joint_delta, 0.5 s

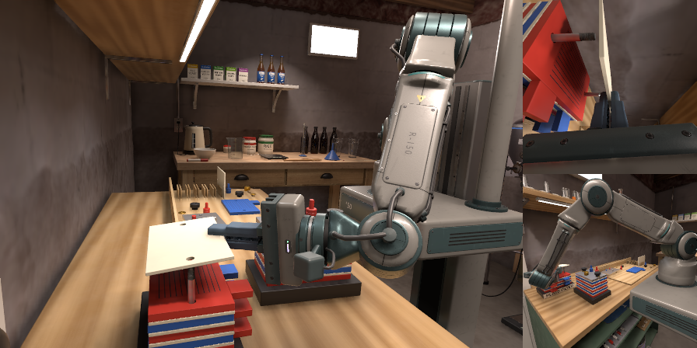R joints -56 59 -9 88 -87 77 53, 609 312 1014, 83 -56 -9, 11 0 99, 3. Torso joints 591. Base. Camera 680 757 1180, -28 -95 -17, -96 27 4

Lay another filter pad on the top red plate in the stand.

R500514500496500500510497 B500500500
